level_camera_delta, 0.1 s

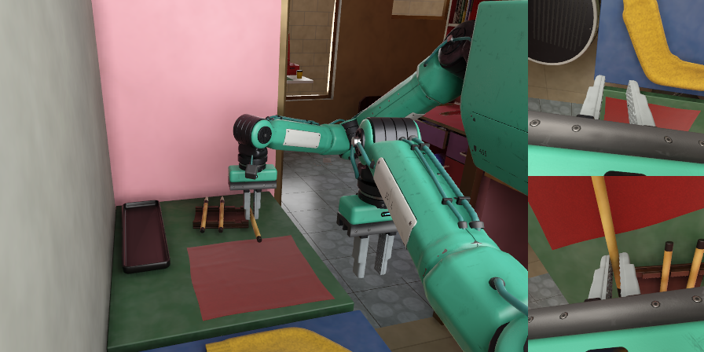R -19 464 928, 0 100 -1, -98 -1 -18, 10. L 179 378 574, 0 100 0, -96 0 -27, 28. Base. Camera 1287, 1 37 93, 100 -2 0

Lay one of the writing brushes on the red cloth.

R516503453500496500497 B500500500
